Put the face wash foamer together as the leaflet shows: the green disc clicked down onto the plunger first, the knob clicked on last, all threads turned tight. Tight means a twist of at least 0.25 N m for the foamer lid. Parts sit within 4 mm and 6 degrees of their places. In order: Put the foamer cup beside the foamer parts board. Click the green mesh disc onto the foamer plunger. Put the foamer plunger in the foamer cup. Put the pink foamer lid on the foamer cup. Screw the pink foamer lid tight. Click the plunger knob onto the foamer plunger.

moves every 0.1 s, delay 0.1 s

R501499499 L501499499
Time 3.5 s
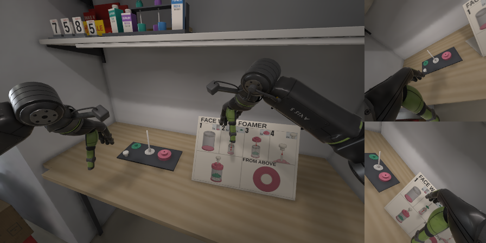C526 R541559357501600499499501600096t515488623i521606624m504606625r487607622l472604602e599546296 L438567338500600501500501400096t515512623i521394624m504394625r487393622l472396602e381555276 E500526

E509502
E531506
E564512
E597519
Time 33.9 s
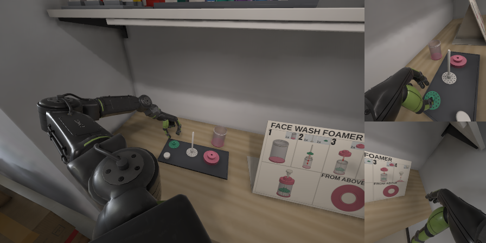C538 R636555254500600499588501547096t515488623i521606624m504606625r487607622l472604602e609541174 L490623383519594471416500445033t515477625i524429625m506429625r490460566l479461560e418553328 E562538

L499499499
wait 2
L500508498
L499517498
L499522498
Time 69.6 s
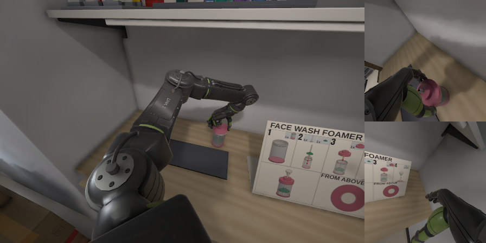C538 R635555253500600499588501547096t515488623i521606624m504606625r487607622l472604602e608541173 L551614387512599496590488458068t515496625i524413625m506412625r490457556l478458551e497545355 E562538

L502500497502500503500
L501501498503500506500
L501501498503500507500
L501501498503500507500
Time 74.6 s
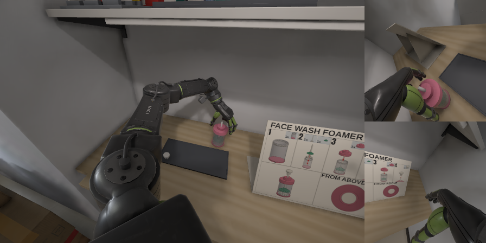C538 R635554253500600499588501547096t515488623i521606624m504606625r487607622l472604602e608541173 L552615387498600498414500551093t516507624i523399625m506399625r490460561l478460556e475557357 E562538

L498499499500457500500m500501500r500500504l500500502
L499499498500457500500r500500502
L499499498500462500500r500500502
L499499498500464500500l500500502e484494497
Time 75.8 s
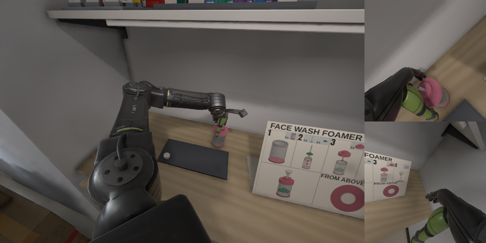C538 R636555254500600499588501547096t515488623i521606624m504606625r487607622l472604602e609541173 L551616387502600498469499405092t515507624i524400625m506400625r490460566l479461560e466554357 E562538

L500498498500449502500
L500498498500449502500
L499499497500449502500e549501499
L499499498500449502500
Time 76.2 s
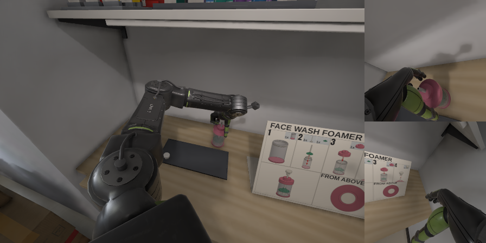C538 R635555254500600499588501547096t515488623i521606624m504606625r487607622l472604602e609541173 L551616387502600499543499410092t515507624i524400625m506400625r490460566l479461560e485554358 E562538

L500498498500450502500
L500498497500458502500
L500498497500468502500e532503493
L500498498500480501500
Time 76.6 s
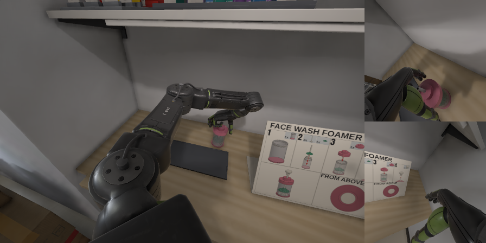C538 R635554253500600499588501547096t515488623i521606624m504606625r487607622l472604602e608541173 L551615387500600500588500452092t515507624i524400625m506400625r490460566l479461560e500555355 E562538

L499498498
hold
hold
hold
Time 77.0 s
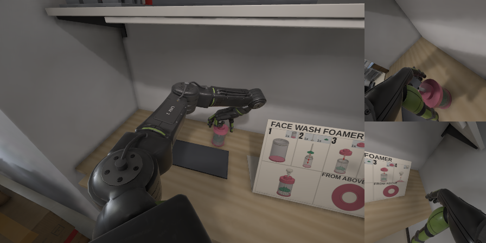C538 R635553253500600499588501547096t515488623i521606624m504606625r487607622l472604602e608540174 L551614386500600500591500458092t515507624i524400625m506400625r490460566l479461560e502555354 E562538

hold
L500499500t500495500i500505500m500505500
L501500500
Li500505500m500505500
Lt500496500i500505500m500505500
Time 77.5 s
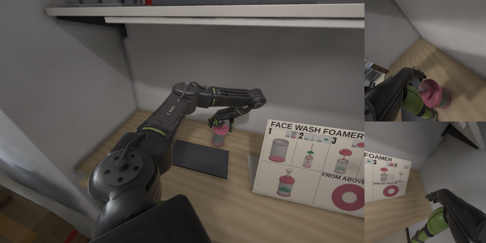C538 R635553253500600499588501547096t515488623i521606624m504606625r487607622l472604602e608540174 L552614387500600500591500458083t515502625i523405625m506404625r490460566l479461560e503555354 E562538

L499498499t500496500i500505500m500505500
Lt500496500i500505500m500505500
Lt500496500i500505500m500505500
Lt500496500i500505500m500505500
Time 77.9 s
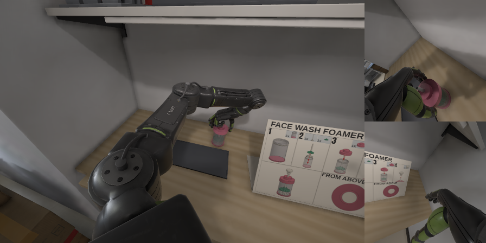C538 R635553253500600499588501547096t515488623i521606624m504606625r487607622l472604602e608540174 L552614387500600500591500458072t515498624i523411625m506410625r490460566l479461560e503555354 E562538

Lt500494500i500503500m500503500
Lt501479500i500508500m500508499r500500498l500500498
Lt502465497i499515500m500515498r500500497
Lt502462495i499518499m500517497l501500497
Lt502462494i498519499m500519497r500500497
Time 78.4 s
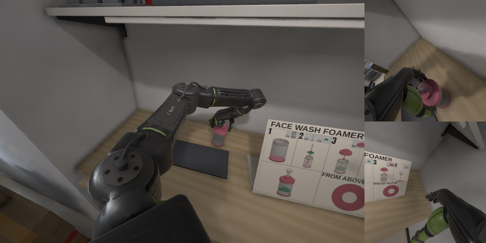C538 R635553253500600499588501547096t515488623i521606624m504606625r487607622l472604602e608540174 L552614387500600500591500458069t515495625i524412625m506411625r490460563l479461557e503555354 E562538

L499499499t502463494r500500497l501499497
L499503499
L499507499500502500500r500500497l500500498
L499507499500510500500l500500498
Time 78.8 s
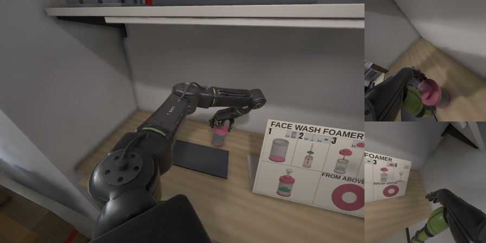C538 R635553254500600499588501547096t515488623i521606624m504606625r487607622l472604602e608540174 L552615387501600500590500457068t515494625i523412625m506411625r490460560l479460554e503555355 E562538

L498507499500521501500i499520498r500499497l500500498
L498507499499535501500
L498507500499546501500i499520499l500499498
L498507500499551500500i499519499r499499498e459496507
